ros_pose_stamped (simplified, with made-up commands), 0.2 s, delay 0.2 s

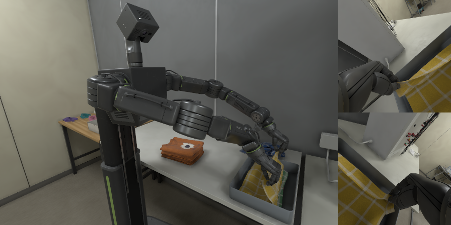R 594 55 112, 1 5 -100, 98 -20 0, 0, tips 14 36 104, 18 45 106, 2 38 105, -11 39 102, -23 40 92. L 649 284 123, 0 0 -100, -97 23 0, 0, tips 14 -38 103, 18 -44 106, 4 -37 105, -11 -38 102, -23 -40 91. Base. Camera 511 -588 547, -45 86 -25, 89 45 -6
right_pose: {position: {x: 0.5936, y: 0.0553, z: 0.1125}, orientation: {x: -0.774, y: -0.632, z: -0.019, w: 0.017}}
right_gripper: {position: 0.0000}
right_thumb: {thumb_x: 0.0144, thumb_y: 0.0355, thumb_z: 0.1040}
right_index: {index_x: 0.0184, index_y: 0.0449, index_z: 0.1063}
right_middle: {middle_x: 0.0024, middle_y: 0.0377, middle_z: 0.1048}
right_ring: {ring_x: -0.0108, ring_y: 0.0386, ring_z: 0.1017}
right_little: {little_x: -0.0231, little_y: 0.0397, little_z: 0.0921}
left_pose: {position: {x: 0.6486, y: 0.2842, z: 0.1235}, orientation: {x: 0.619, y: -0.786, z: -0.001, w: 0.001}}
left_gripper: {position: 0.0000}
left_thumb: {thumb_x: 0.0140, thumb_y: -0.0383, thumb_z: 0.1032}
left_index: {index_x: 0.0185, index_y: -0.0440, index_z: 0.1061}
left_middle: {middle_x: 0.0038, middle_y: -0.0375, middle_z: 0.1048}
left_ring: {ring_x: -0.0108, ring_y: -0.0381, ring_z: 0.1017}
left_little: {little_x: -0.0228, little_y: -0.0400, little_z: 0.0913}
base: {forward: 0.0000, left: 0.0000, turn_left: 0.000}

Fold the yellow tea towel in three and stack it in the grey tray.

right_pose: {position: {x: 0.5396, y: 0.0686, z: 0.0849}, orientation: {x: -0.774, y: -0.629, z: 0.017, w: 0.065}}
right_thumb: {thumb_x: 0.0169, thumb_y: 0.0621, thumb_z: 0.0884}
right_index: {index_x: 0.0156, index_y: 0.0236, index_z: 0.0964}
right_middle: {middle_x: 0.0047, middle_y: 0.0304, middle_z: 0.0999}
right_ring: {ring_x: -0.0108, ring_y: 0.0394, ring_z: 0.1017}
right_little: {little_x: -0.0236, little_y: 0.0405, little_z: 0.0920}
left_pose: {position: {x: 0.5927, y: 0.2978, z: 0.0862}, orientation: {x: 0.618, y: -0.784, z: -0.049, w: 0.039}}
left_gripper: {position: 0.0005}
left_thumb: {thumb_x: 0.0165, thumb_y: -0.0630, thumb_z: 0.0893}
left_index: {index_x: 0.0156, index_y: -0.0246, index_z: 0.0974}
left_middle: {middle_x: 0.0048, middle_y: -0.0293, middle_z: 0.1000}
left_ring: {ring_x: -0.0107, ring_y: -0.0380, ring_z: 0.1016}
